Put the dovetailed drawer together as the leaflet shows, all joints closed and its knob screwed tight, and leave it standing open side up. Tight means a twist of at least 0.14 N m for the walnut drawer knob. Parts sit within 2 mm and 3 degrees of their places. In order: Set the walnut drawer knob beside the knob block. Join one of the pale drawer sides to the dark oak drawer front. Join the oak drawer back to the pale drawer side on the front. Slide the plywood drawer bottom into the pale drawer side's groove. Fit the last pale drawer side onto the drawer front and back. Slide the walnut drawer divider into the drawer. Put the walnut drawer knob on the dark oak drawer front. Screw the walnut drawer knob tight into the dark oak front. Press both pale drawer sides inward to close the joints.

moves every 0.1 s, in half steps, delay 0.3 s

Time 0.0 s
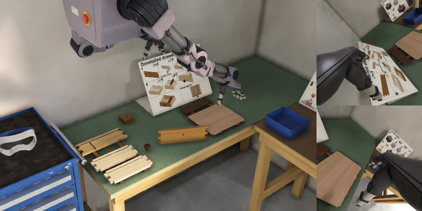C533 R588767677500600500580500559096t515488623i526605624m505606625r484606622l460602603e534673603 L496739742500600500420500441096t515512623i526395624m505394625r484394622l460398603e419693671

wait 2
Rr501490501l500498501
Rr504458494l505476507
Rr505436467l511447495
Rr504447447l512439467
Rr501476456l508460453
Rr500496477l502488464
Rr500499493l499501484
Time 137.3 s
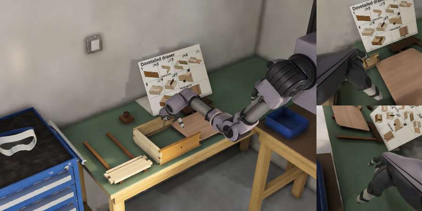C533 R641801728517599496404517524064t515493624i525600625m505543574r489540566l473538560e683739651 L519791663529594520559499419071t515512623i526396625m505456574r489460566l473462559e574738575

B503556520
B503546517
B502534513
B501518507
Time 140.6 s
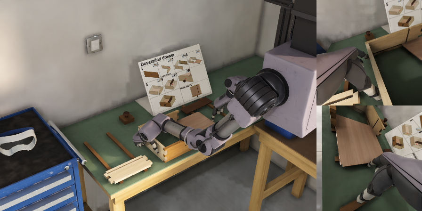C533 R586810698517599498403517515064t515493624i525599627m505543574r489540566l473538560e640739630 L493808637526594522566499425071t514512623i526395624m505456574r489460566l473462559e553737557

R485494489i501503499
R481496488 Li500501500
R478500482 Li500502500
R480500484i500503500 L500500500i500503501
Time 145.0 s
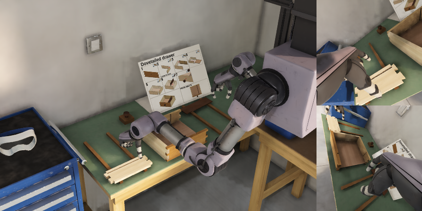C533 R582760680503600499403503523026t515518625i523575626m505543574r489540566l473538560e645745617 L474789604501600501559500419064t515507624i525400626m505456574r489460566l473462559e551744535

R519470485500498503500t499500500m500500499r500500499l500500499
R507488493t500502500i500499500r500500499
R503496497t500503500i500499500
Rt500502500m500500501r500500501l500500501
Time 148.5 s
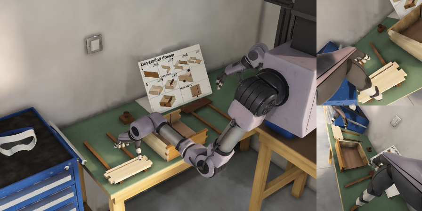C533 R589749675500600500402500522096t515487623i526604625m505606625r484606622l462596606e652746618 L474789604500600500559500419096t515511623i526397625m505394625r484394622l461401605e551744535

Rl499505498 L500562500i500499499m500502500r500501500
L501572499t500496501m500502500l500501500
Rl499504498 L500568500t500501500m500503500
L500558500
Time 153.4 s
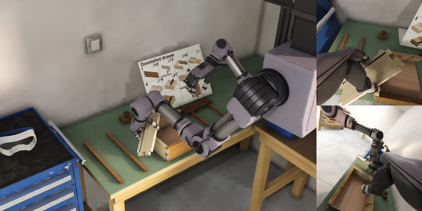C533 R547748659483597485423477440040t515520624i523575626m505575625r487575622l466575609e617733623 L494778632559575530580453462073t516497625i525409626m505408625r485408621l464414610e548736555

R490528493500494506500 L550496561487462452500
Rt500502500i500499500m500499500 L554498559483462451500
R500504500t500501500i500498500m500499500 L556500557480462451500
L551504551480466457500
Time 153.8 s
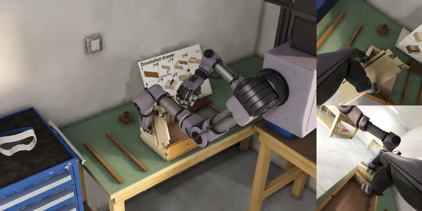C533 R537760652476595480439469427038t515520624i523573626m505573625r487572622l467573609e613731622 L503776644571555544567428483073t515497625i525409626m505408625r485408621l464414610e548731564

Ri500499500 L548506545482470461500
Rt500502500m500499500 L534506531485480472500
L522504518489488482500
L509502508496494493500
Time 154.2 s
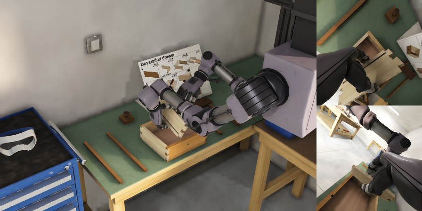C533 R537761652475595480439468427036t515521624i523571626m505572625r487572622l467573610e613731622 L515775656573537558540409509073t515497625i525409626m505408625r485408621l464414610e549725572

hold
hold
hold
R497512497
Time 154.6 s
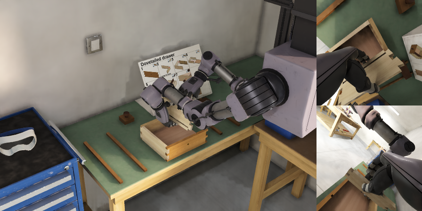C533 R537761652475595480439468427034t515522624i523571626m505572625r487572622l467573610e613731621 L520776661571532563525405520073t515497625i525409626m505408625r485408621l464414610e548721576

R496528493500502500500 Lt504456492
R491542489499502499500
R490548488t500501500i500497500m500499500r500498500l500499500
R490540490t500505500i499494500m500495500r501494500l501495500
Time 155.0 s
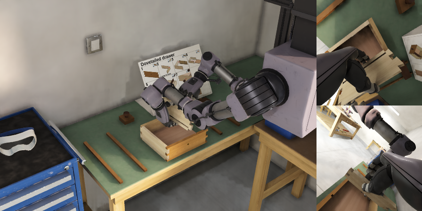C533 R536763652475595480439468427034t515522624i523571626m505571625r487572622l467573610e613731621 L520776661571532563525405520073t515497625i525409626m505408625r485408621l464414610e548721576

R493526493
R496512496t500505500i499494500m500495500r501494500l501495500 L500500500499500499500
Rt500504500i499494500m500495500r501494500l501495500
Rt500504500i499494500m500495500r501494500l501495500
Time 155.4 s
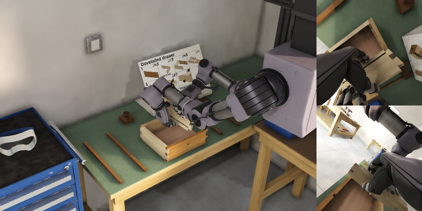C533 R535772649476595479438468428028t515525624i522567626m505569625r487568622l467570610e612731620 L520776661571532563525405520073t515497625i525408626m505408625r485408621l464414610e548721576

Rt500504500i499494500m500495500r501494500l501495500
Rt500504500i499493500m500495500r501494500l501494500
Rt500504500i500498499m500495500r501494500l501494500
Rt500505500m500495500r501494499l501494500
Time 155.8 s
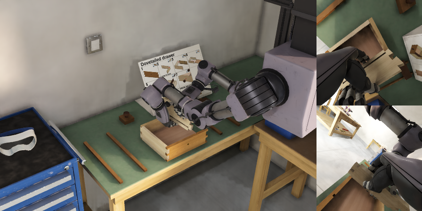C533 R534772649475595479438468428017t515530624i522560626m505563625r488561622l468564610e612731620 L520776661571532562525405520073t515497625i525408626m505408625r485408621l464414610e548721576

Rt499500500i500500499m500495500r500494499l501494500
Rt500499500m500495500r500499499l501494500
Rt501510497i500495499m500498499r500498499l501497500
Rt503527490i499487495m500495497r500497499
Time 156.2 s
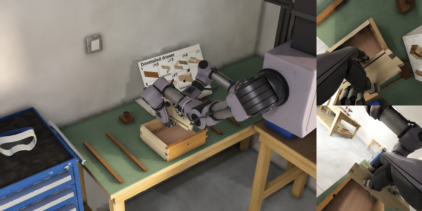C533 R534772649475595479438468428010t515533625i521559626m505557626r489555622l470557610e612731620 L520776661571532563525405520073t515497625i525408626m505408625r485408621l464414610e548721576

Rt505540480i498480491m500492495r500496498
Rt506541477i498478489m500489494r500494497
Ri498477489m500488494r501493497
Rr500494497l500499500
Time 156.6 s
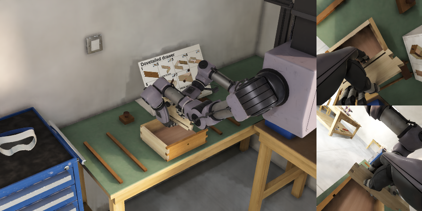C533 R534772649475595479438468428007t515535624i521557625m505556626r489554622l471553610e612731620 L520776661571532563525405520073t515497625i525408626m505408625r485408621l464414610e548721576

Rt505539478
Lt503467497i499520500m500512499r500505500
Lt501489500i500507500m500504500r500502500
Lt500501500i500499500m500499500r500499500
L499498499l500499500
Li500499500m500499500r500499500l500498500
L499500499t500500501i500499500m500499500r500499500
Lt500502500i500497500m500497500r500497500l499497499
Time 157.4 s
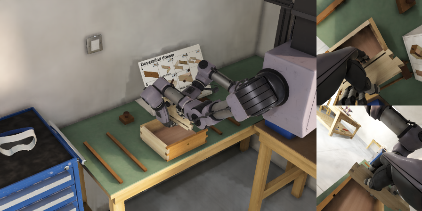C533 R534772649475595479439468428006t515536624i521557625m505556625r489554621l471553610e612731620 L520776661571532563525405520077t515499625i525407625m505407625r485407621l464414610e548721576

Lt500507500i501493500m500493500r499493500l499493497
Lt500509499i501492500m500492500r499492500l498492497
Li500495500
Li500499500l498493497
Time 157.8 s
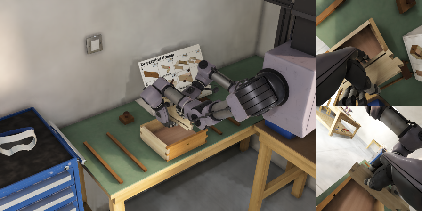C533 R534772649475595479438468428006t515536624i521558625m505556625r489554621l471553610e612731620 L520776661571532562525405520081t515500625i525404625m505404625r485405621l463411609e548721576

Ll499495498
hold
hold
hold
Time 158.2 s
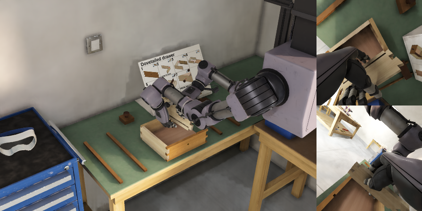C533 R534772649475595479438468428006t515536624i521558625m505556625r489554621l471553610e612731620 L520776661571532562525405520096t515509624i526398625m505397625r484398622l461403606e548721576

hold
L499500499
Ri498476488m500487493r500495498l500499499 L493496493
L485494489501500501500
R500500500 L477492481503502503500
R501500501l500497499 L472492474504506507500
R509500508501502499500 L466494469510514515500
R520502519504502496500 L461496466518522525500t500501500i500498500m500499500r500498500l499498499
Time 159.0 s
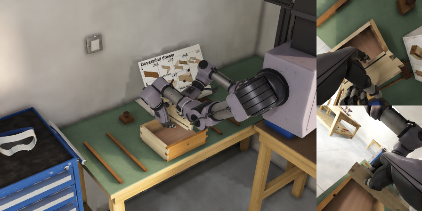C533 R534772649475595479438468428006t515536624i521558625m505556625r489554621l471552609e612731620 L518775660571532563525405519096t515509624i526398625m505397625r484398622l461402605e547722574

R538504535508504491500l499499500 L456500462525528534500t500503499i500496499m500496500r500496500l499496498
R553508552511506488500 L455504458527534542500
R569516564514508483500 L453508454527536547500
R576524568518508478500t506539479l499498499 L452508452524538550500
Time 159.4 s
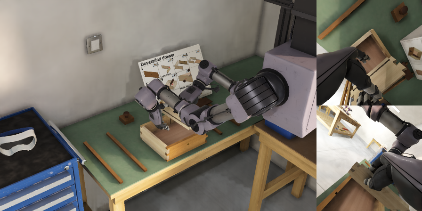C533 R536773651477595480437470428006t515536624i521558625m505556625r489554621l471552609e613731620 L512774654573535559536407510096t515509624i526397625m505397625r484397622l461401605e546725571

R570530563519510477500 L456512453522538550500
R561534552518510478500 L459514456520540552500
R541528535512506484500l499500500 L469518463517538552500
R525518520508504488500 L475520468513536550500
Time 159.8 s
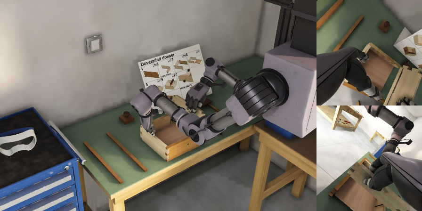C533 R552777664489599492430487430006t515536624i521557625m505556625r489554621l471552609e621734625 L501776643573551546565427478096t515512623i526394624m505394625r484394622l460398603e545732560

R512508511 L482524475510536551500
L487524479507534551500
L495526485506532549500
L501528490505532548500
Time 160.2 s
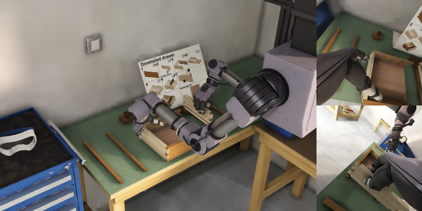C533 R559782671499600499427499432006t516536624i521557625m505556625r489554621l471552609e622734626 L495780636564568536576453455096t515512623i526394624m505394625r484394622l460398603e546736555

L507528496501528542500
L508526500500524538500
L509522503500518530500
L509516503499512518500
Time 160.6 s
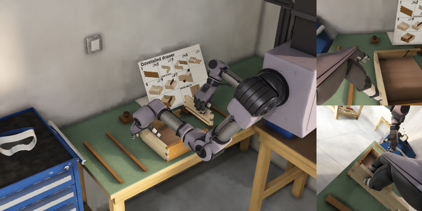C533 R560782671500600500426500433006t516536624i521557625m505556625r489554621l471552609e622734626 L492786632544586526574483435096t515512623i526394624m505394625r484394622l460398603e551739551

L503506503500504508500
hold
hold
hold
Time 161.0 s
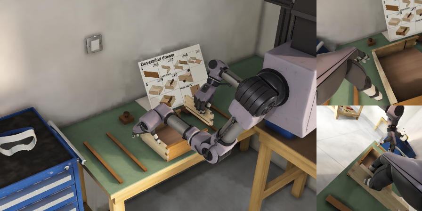C533 R560782671500600500426500432006t516536624i521557625m505556625r489554621l471552609e622734626 L494791632528594521566498425096t515512623i526394624m505394625r484394622l460398603e557741550

R499514499501500501500 L503514500
R497532497 L504528501
R494558495 L507550504
R491574492500500503500 L509562508500498500500
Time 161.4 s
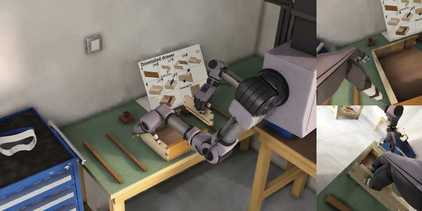C533 R560782671500600500426500432006t516536624i521557625m505556625r489554621l471552609e622734626 L493791632526594522566499425096t515512623i526394624m505394625r484394622l460398603e557741550

R490574493502500504500 L510562510
R493562493 L509550508
R493542496 L507534507
R494524497 L504518504
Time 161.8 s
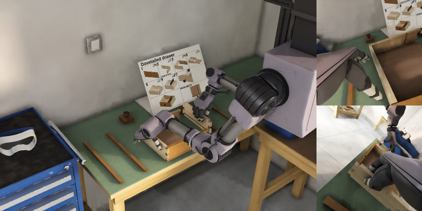C533 R559795670499600500426499433006t516536624i521557625m505556625r489554621l471552609e622734626 L495802633527594522566498425096t515512623i526394624m505394625r484394622l460398603e557741551

Ri498475488l499499500 L501508501
Rl499499500
R500498500l499499500
Rm500486492l499499500 L500500500
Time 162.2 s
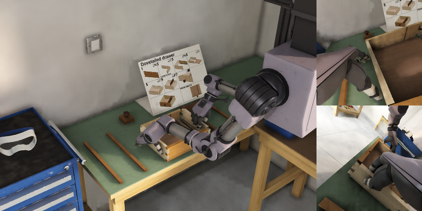C533 R557803669498600500426499432006t516536624i521557625m505556625r489554621l471552609e620733627 L496808635526594522567499425096t515512623i526394624m505394625r484394622l460398603e557740553

Rl499499500
R500502500l499499500 L501500501
R497502500l499499500 L503498503
R496502499l499499500
R496502499l499499500
Rl499499500
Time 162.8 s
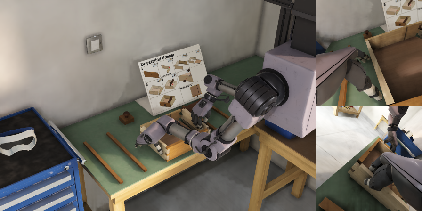C533 R557803669498600501426499433006t516536624i521557625m505556625r489554621l471552609e620733627 L496808635526594522567499425096t515512623i526394624m505394625r484394622l460398603e557740553

Rl499499500
Rl499499500
Rl499499500
Ri498475487l499500500
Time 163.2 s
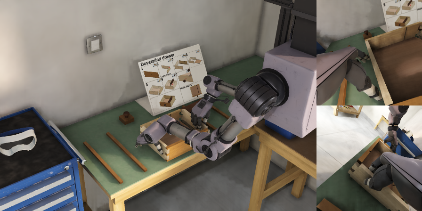C533 R557803669498600501426499433006t516536624i521557625m505556625r489554621l471552609e620732627 L497808635526594522567499425096t515512623i526394624m505394625r484394622l460398603e557740553

R497502497l499500500
R494502495l499500500 L503500500
R494502492t505539479l499499499
R497502492l499499499
R498502493
R496502493500502500500
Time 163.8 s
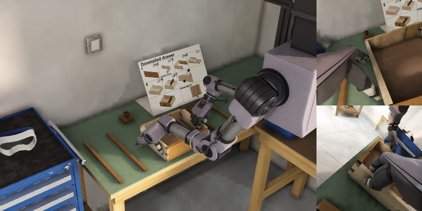C533 R556803669498600501426499433006t515536624i521557625m505556625r489554621l471552610e619733627 L497808635526594522567499425096t515512623i526394624m505394625r484394622l460398603e557740553

R494502495
R494502495
R496502499 Lt501501500
R494502500 Li500501500
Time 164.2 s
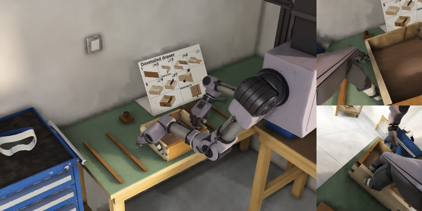C533 R556803668498600501426499433006t515536624i521557625m505556625r489554621l471552609e619733626 L497808635526594522567499425096t515512623i526394624m505394625r484394622l460398603e557740553

R496502502500498503500
R494502500500496503500
R496502499500496500500
R494502500500496500500 Lt501500500
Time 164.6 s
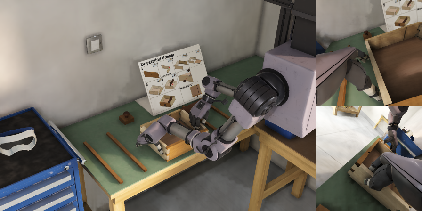C533 R555803667498600501426499433006t515536624i521557625m505556625r489554621l471552609e618732626 L497808635526594522567499425096t515512623i526394624m505394625r484394622l460398603e557740553

R494502500
R494502500501496501500
R493500496501496501500
R491500495499496501500
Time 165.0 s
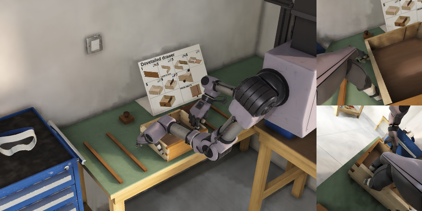C533 R554803667498600501427499431006t515536624i521557625m505556625r489554621l471552609e617731627 L497808635526594522567499425096t515512623i526395624m505394625r484394622l460398603e557740553

R493502493
R496502493497498503500 Lt501500500
Li500502500
Lt502500500i500503501
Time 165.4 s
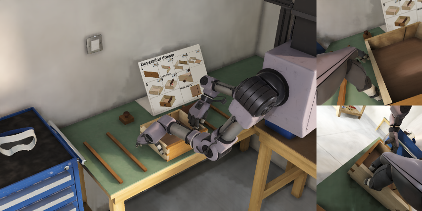C533 R553803667498600501429499430006t515536624i521557625m505555625r489554621l471552609e616730627 L497808635526594522567499425096t515512623i526395624m505394625r484394622l460398603e557740553

Li500504501
Li499505502
Lt502499500i499505501
Li499505501
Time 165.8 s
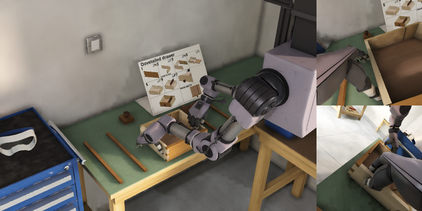C533 R553803667497600500429498429006t515536624i521557625m505555625r489554621l471552609e616730628 L497808635526594522567499425096t515513623i526396625m505394625r484394622l460398603e557740553

Li500504501
Lt502498500i500503501
Li500504501
L500502500t502497501
Lt502497501
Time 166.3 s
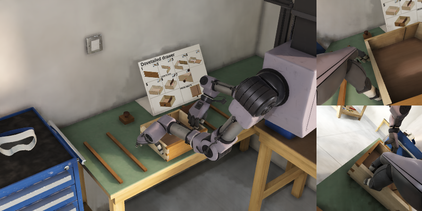C533 R553803667497600500429498429006t515536624i521557625m505555625r489554621l471552609e616730628 L497808635526594522567499425096t515512622i525401626m505394625r484394622l460398603e557740553

Li500503501
Li500503501
hold
Lt502499500i500501500
hold
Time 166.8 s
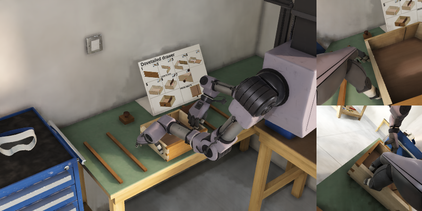C533 R553803667497600500429498429006t515536624i521557625m505555625r489554621l471552609e616730628 L497808635526594522567499425096t515510623i525404627m505394625r484394622l460398603e557740553

Rt505539479m500487493r500497499 Li500499500
Li500499500
Lt502499501
Li500499500
Li500498499
Lt502499500i500498499
Li500497499
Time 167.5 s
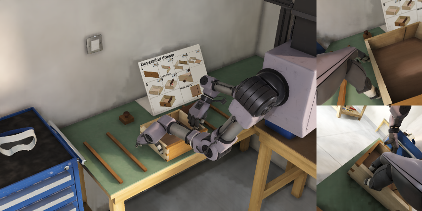C533 R553803667497600500429498429006t515536624i521557625m505555625r489554621l471552609e616730628 L497808635526594522567499425095t516509623i525404627m505394625r484394622l460398603e557740553

hold
hold
hold
hold
hold
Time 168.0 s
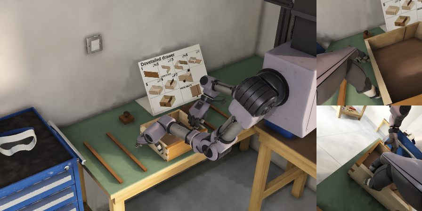C533 R553803667497600500429498429006t515536624i521557625m505555625r489554622l471552609e616730628 L497808635526594522566499425096t516509623i525401626m505394625r484394622l460398603e557740553

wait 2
R497500494t503529488i499482492m500491495
R498500496t501509497i500495498m500497498r500499500 L499500499
Rt500499500i500501500m500501500r500501500l500501500
R500500497 L499500499i500501500
Ri500501500m500501500r500502500l500502500 L497500497t501499500i500496499
R501498499t500501499i500501500m500501500r500502500l500502500 L496498496i501494499
R500492500t500499499i500504500m500504500r500504500l499504500 L496494496
R500480500t500495499i501507500m500507500r499509500l499506500 L496486496t499503500i500497499
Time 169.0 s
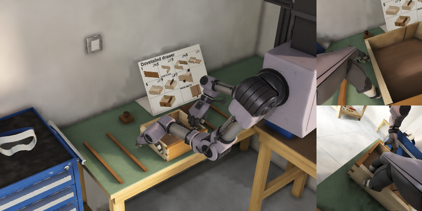C533 R553803666496600500430497429010t515532625i521558625m505556625r489555622l471553609e617730627 L497808635526594522567499425096t517508623i525401626m505394625r484394622l460398603e557740553

R499462501t500491500i501510500m500510500r499509500l498511501 L496470496t498504500
R500448503500504500500t500498500i500502500m500503500r500505500l498508501 L491450495t498504500
R505444510501512496500t500498500i500503500m500503500r500504500l498508500 L491426492499502501500
R508448515500522492500t500497500i500504500m500505500r499506500l498508500 L491410486499504501500t500493501i500501500m500502500r500502500l500501501
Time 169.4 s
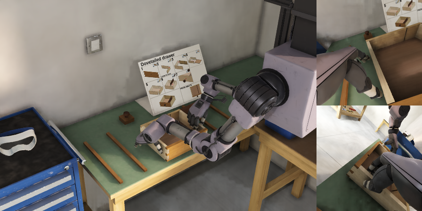C533 R553799666496600500430497429021t515528624i522565625m505563625r488563622l469559609e617732626 L496805634526594522567499426096t516511623i526397625m505394625r484394622l460398603e557741552

R511458524501536487500t500493500i501509500m500509500r499509500l498509500 L492398476499510504500t500489501i500504500m500505500r501506500l501504502
R514472532501548484500t500490500i501511500m500511500r499511500l498511500 L495396465497514506500t500488501i499507500m500509500r501509500l501506503
R517484535501554484500t500489500i501511500m500511500r499511500l498510500 L497396453496520510500t500489501i499507499m500510500r501510500l502507503
R518490539501556487500t500488500i501511500m500511500r499511500l498508500 L499398445495526512500m500511500r501511500l501506503
